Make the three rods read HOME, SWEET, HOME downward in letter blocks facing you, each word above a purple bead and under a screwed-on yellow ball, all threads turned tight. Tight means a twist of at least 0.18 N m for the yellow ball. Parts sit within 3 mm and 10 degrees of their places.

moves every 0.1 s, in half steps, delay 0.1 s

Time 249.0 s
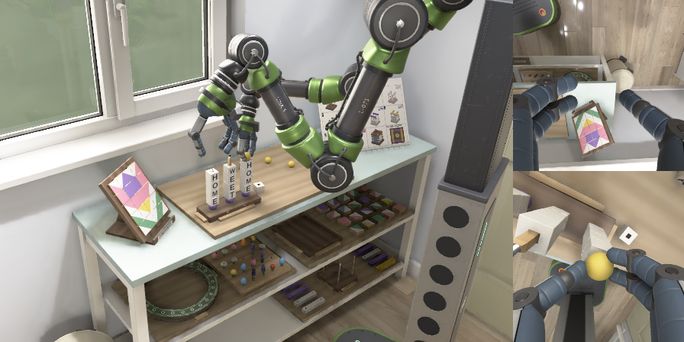C530 R500716658505600508546491588018t500481644i512516646m488516646e585643643 L481644529493600500417494445043t500530646i512470646m488471646e552658535

R501498502501644502500
R501496502501642502500
R500496503501636502500
R500496503503602503500
R500496503503556503500
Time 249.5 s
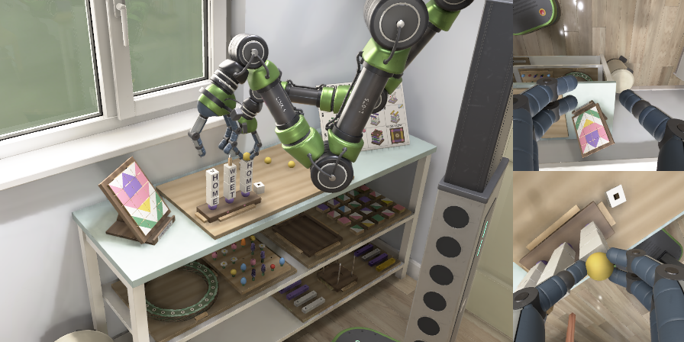C530 R500716659510599499599490504018t500481644i512516646m488516646e595650638 L481644529493600500417494445043t500530646i512470646m488471646e552658535

R501498502
Rt500519492i500485494m500484494
Rt500513495i500489496m500488496
Rt500511496i500491497m500490497
Rt500505499i500496499m500496499
R503498500500498500500t500500499i500501500m500500499
R503498500500496500500t500499500i500501500m500502500
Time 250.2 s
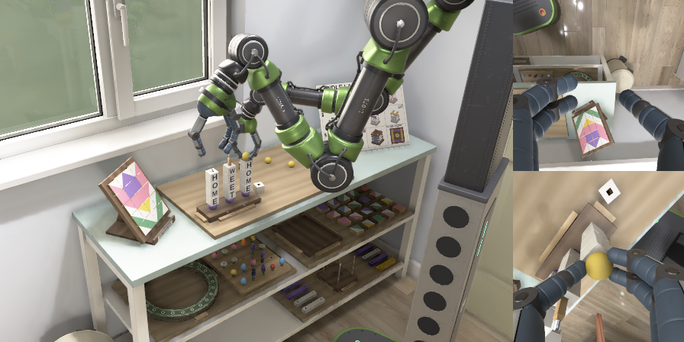C530 R500716659509600499599491489020t500480644i512517646m488517646e596651636 L481644529493600500417494445043t500530646i512470646m488471646e552658535

R502498499500492500500t500498500i500503500m500503500
R503498497500460500500t500497500i500503500m500504500
R503498497500418500500t500496500i500503500
R506498498500380500500t500498500
R504498499498364501500t500499500i500503500m500503500
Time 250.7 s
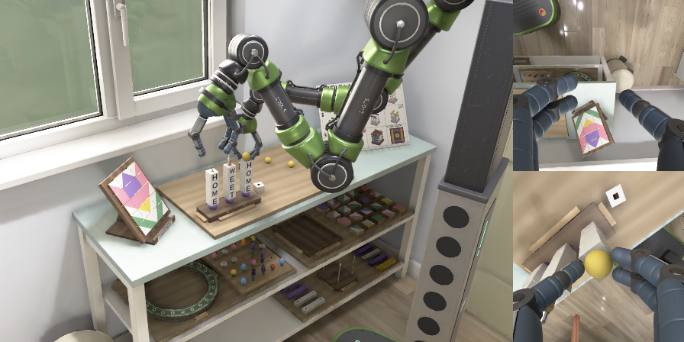C530 R500716658510600502598490519028t500476644i512521646m488522646e595650637 L481644529493600500417494445043t500530646i512470646m488471646e552658535

R503498497498358501500t500499500i500503500m500503500
R502498499498356501500t500498501
R502498499498356501500i500502500
R504496499498356501500t500498501m500501501
R507496499497356500500
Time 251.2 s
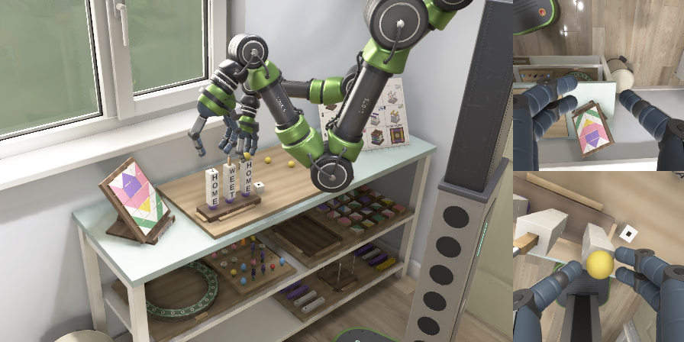C530 R500716658503600509532490594033t500474645i512525646m488525646e587644643 L481644529493600500417494445043t500530646i512470646m488471646e552658535

R507496499497356500500
R506498501499356498500
R506498501499356498500
R506498501499356498500
R507496502499356498500
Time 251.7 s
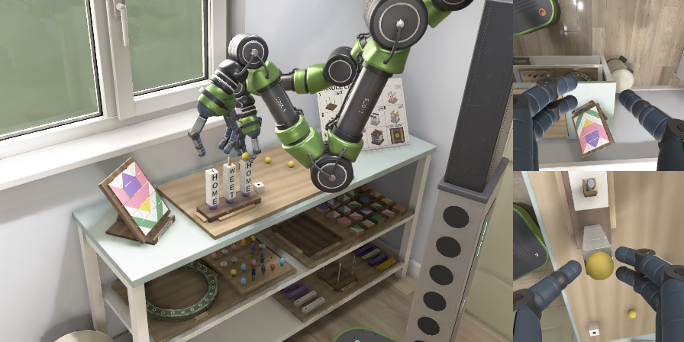C530 R501716659494600507432491573035t500474645i512525646m488525647e572632645 L481644529493600500417494445043t500530646i512470646m488471646e552658535

R506496501500356500500
R507496502500356500500
R506496501500356500500
R505498503500356500500
R503498503500356500500
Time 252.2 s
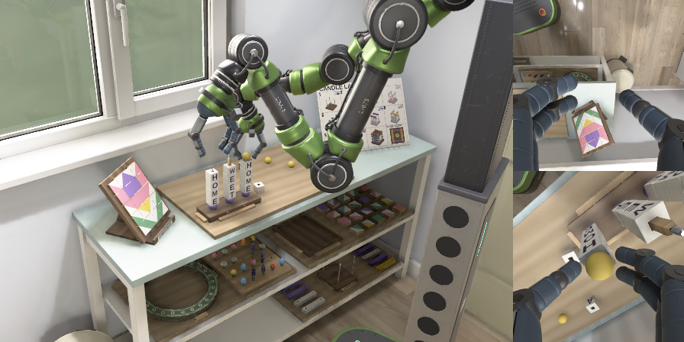C530 R501716659491600497404491475035t500474645i512525646m488525647e568629640 L481644529493600500417494445043t500530646i512470646m488471646e552658535

R504498505502356499500
R501498502502356499500
R501498502503356500500
R501498502501356502500
R501498502501356502500
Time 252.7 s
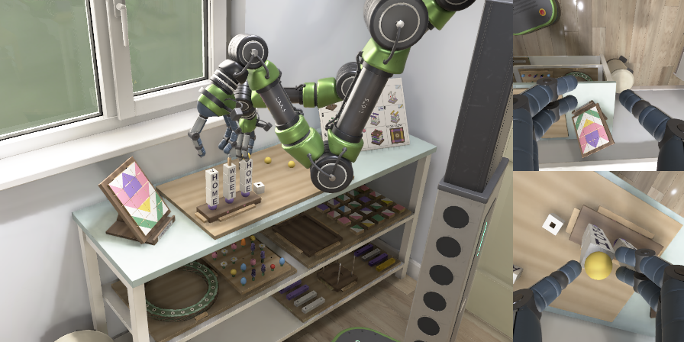C530 R500716659498600491476491403035t500474645i512525646m488525647e580640635 L481644529493600500417494445043t500530646i512470646m488471646e552658535

R501498502500356500500
R502500499500356500500
R502500499498358501500
R502498499500362503500
R498498501501392504500
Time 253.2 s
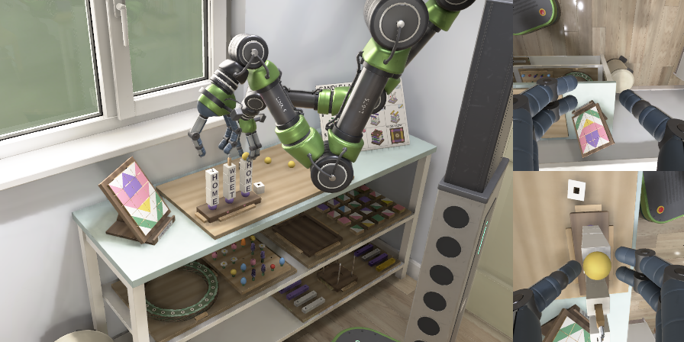C530 R500716659508599493573490433035t500474645i512525646m488525647e592649634 L481644529493600500417494445043t500530646i512470646m488471646e552658535

R500498503503436503500
R501498502501474502500
hold
hold
Rt500501500m500498500
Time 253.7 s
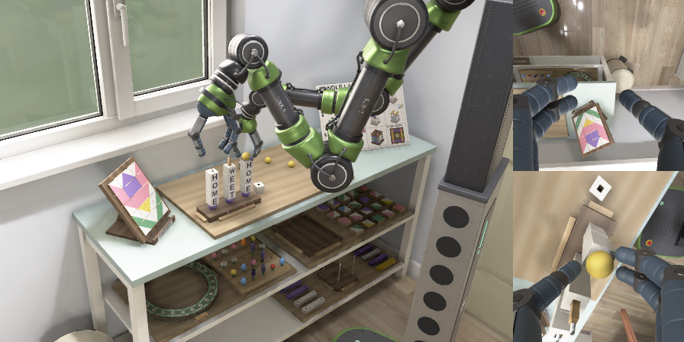C530 R500716659508600497593491465035t500474645i512525646m488525647e596651635 L481644529493600500417494445043t500530646i512470646m488471646e552658535

Rt500505500i500496500m500494500
R503500500500502500500
R503500500500504500500t500505500m500494500
R503500500500512500500t500505500i500496500
R504500502498550501500i500496500
R506500501500592500500t500501500i500499500
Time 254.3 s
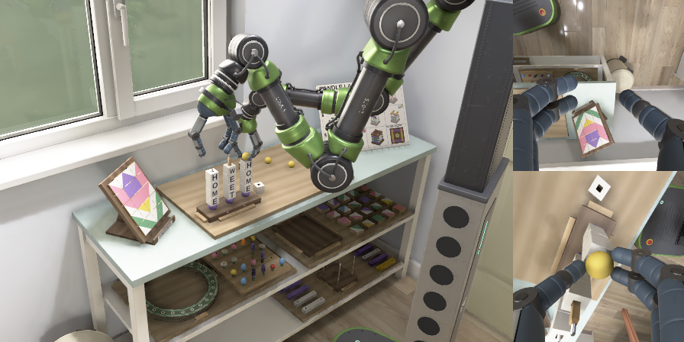C530 R500716659508600497592491463024t500479645i512521646m488519647e596651635 L481644529493600500417494445043t500530646i512470646m488471646e552658535

R507500502500624500500t500507498i500496499m500493498
R507498502500638500500t500515494i500491497m500487495
R505498503500644500500t500520491i500487495m500484494
R507498502502646499500t500517493i500489496m500487495
R507498502502644499500
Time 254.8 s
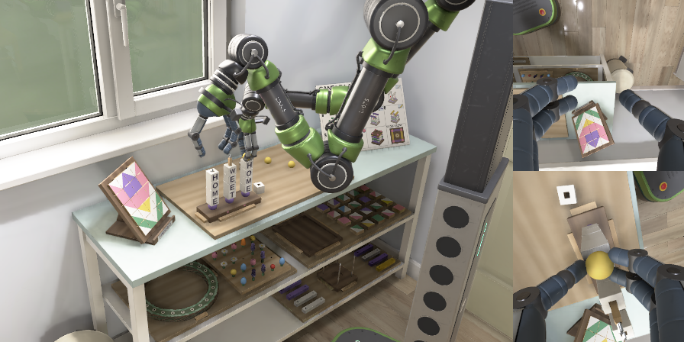C530 R500716659503600491534490407019t500482645i512518646m488517646e590647634 L481644529493600500417494445043t500530646i512470646m488471646e552658535

R506498501502644499500m500487495
R506498501502644499500
R506498498502644499500
R506498498502644499500
R505498496500644500500
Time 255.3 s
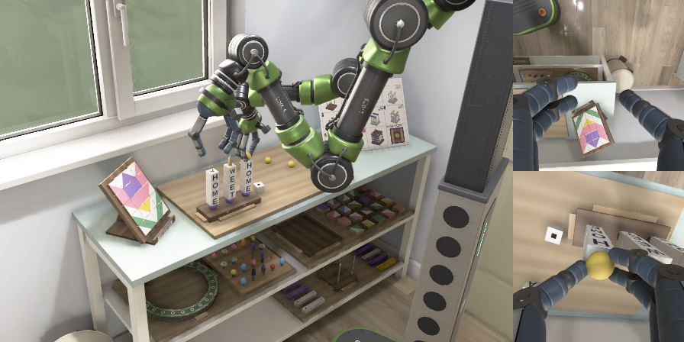C530 R501717659494600493434491426018t500482644i512518646m488517646e575637636 L481644529493600500417494445043t500530646i512470646m488471646e552658535

R505496496499644498500
R503496495499644498500
R503496495499646498500
R502496496499642498500
R503498495499616498500
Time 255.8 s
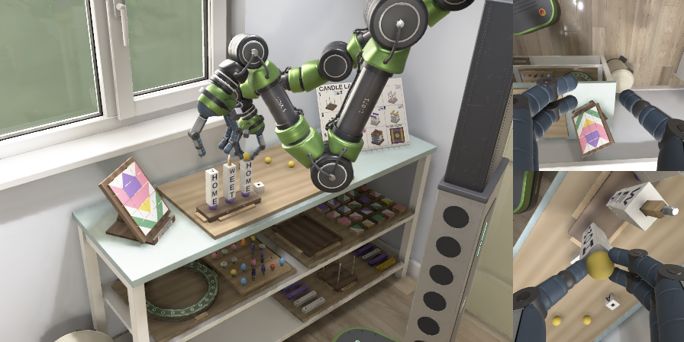C530 R501717659491600502403491522019t500482645i512518646m488517646e567627643 L481644529493600500417494445043t500530646i512470646m488471646e552658535

R504496499500466500500t500516494i500489497m500484495
hold
hold
hold
hold
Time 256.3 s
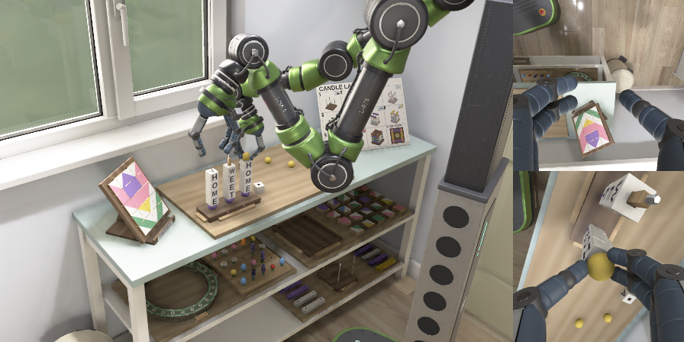C530 R501716659491600503405491531018t500482644i512517646m488518647e567627643 L481644528493600500417494445043t500530646i512470646m488471646e552658535

R506498501500500500500t500510497i500494498m500489497
Rt500502500i500499500m500498500
R507498499500502500500t500499500i500501500m500501500
R507498499500510500500t500497500i500502500m500502500
R504498499499544498500t500496500i500503500m500503500
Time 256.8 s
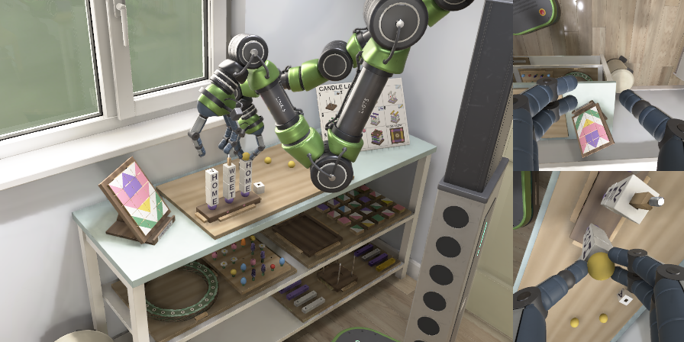C530 R501716659492600503405491530021t500481645i512519646m488520648e567627643 L481644529493600500417494445043t500530646i512470646m488471646e552658535

R502500499496582495500t500496500i500504500m500504500
R502500499495610494500t500498500
R503498500493614495500m500502499
R503496500495582497500t500499500m500502499
R506496501496544498500t500498500i500501500m500501499
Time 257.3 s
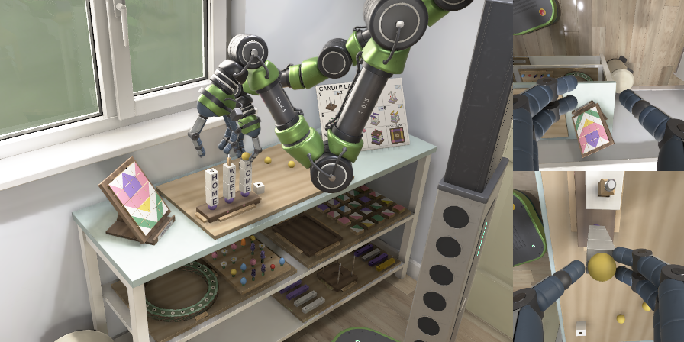C530 R500717658497600504435495576029t500477645i512523646m488524647e568627646 L481644529493600500417494445043t500530646i512470646m488471646e552658535

hold
Ri500501500
hold
Rt500499500
hold
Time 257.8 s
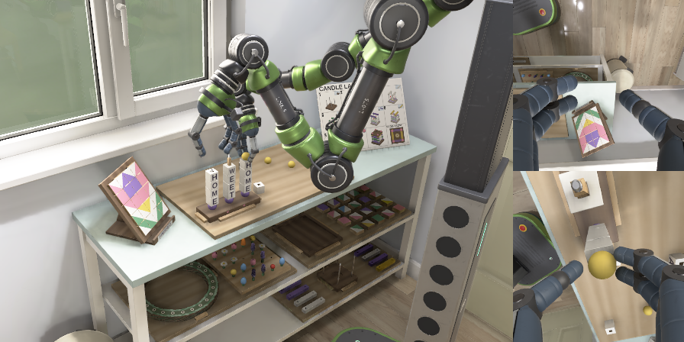C530 R501716658498600503451497587032t500475645i512524646m488525647e570629647 L481644529493600500417494445043t500530646i512470646m488471646e552658535

R506498501
R507500502
hold
hold
hold
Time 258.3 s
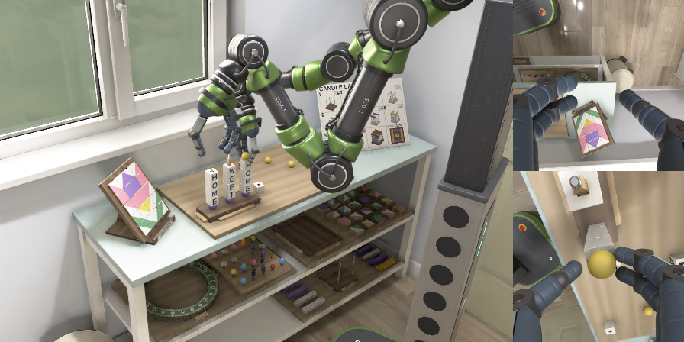C530 R501717659498600503451497587033t500475645i512524646m488525647e570629647 L481644529493600500417494445043t500530646i512470646m488471646e552658535

R503496500500502500500t500503500i500496500m500496500
R502496499500504500500t500509500i500495500m500495500
Rt500506500
R502496499500504500500i500495500m500495500
R502498499500506500500t500499500i500501500m500495500
R503498500500510500500m500495500
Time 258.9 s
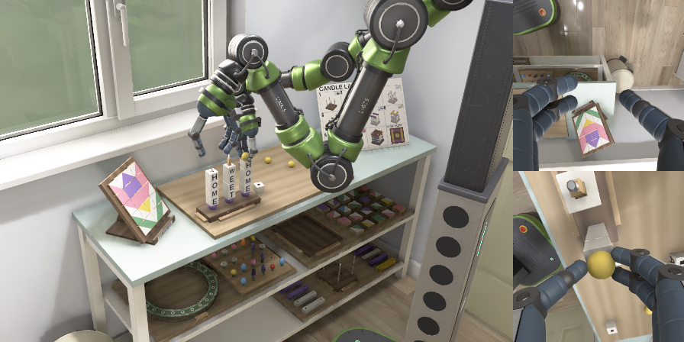C530 R500717659499600503453497588023t500480645i512521647m488520647e570629648 L481644529493600500417494445043t500530646i512470646m488471646e552658535

R504498499500522500500t500511496i500491497m500492497
R504498499501536502500t500522491i500483494m500485494
R503498497501546502500t500516494i500487496m500490496
R503496500500550500500t500516494i500487496m500487495
R503496500498550501500t500518492i500485495m500484494
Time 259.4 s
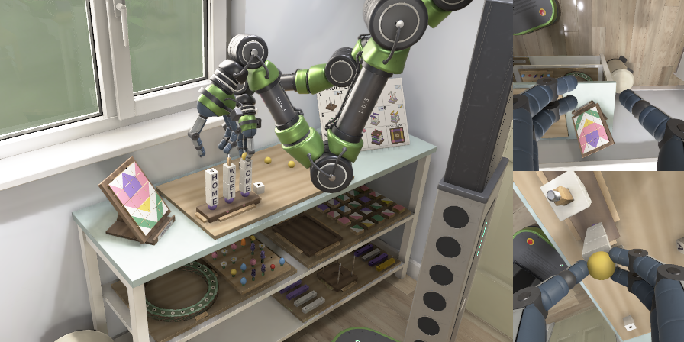C530 R500717658499600504473496596019t500483644i512519646m488518647e574633647 L481644529493600500417494445043t500530646i512470646m488471646e552658535

R501496502498550501500t500521490i500482493m500482492
R503498500498540501500t500524488i500480492m500480491
R501496502500530500500t500527486i500478490m500478490
R503496500501522502500t500528485i500476490m500477490
R503496500501520502500
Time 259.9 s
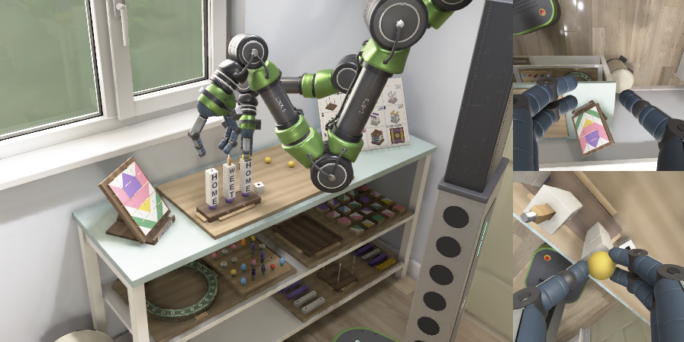C530 R500717658501600503503497600018t500483644i512518646m488518646e580638646 L481644529493600500417494445043t500530646i512470646m488471646e552658535

R503498500500500500500
hold
hold
hold
hold
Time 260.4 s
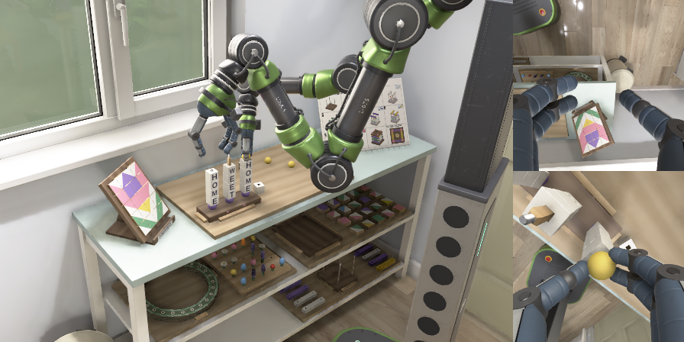C530 R500717659501600503504497600017t500484644i512518646m488518646e580638646 L481644529493600500417494445043t500530646i512470646m488471646e552658535

R503498500500504500500t500524488i500478491m500479491
R504498499500506500500t500512496i500490497m500490497
R504496499500508500500t500499500i500501500m500501500
R503494500t500498500i500502500m500502500
R503490500501506502500t500498500i500503500m500503500
R503482500t500498500i500503500m500503500
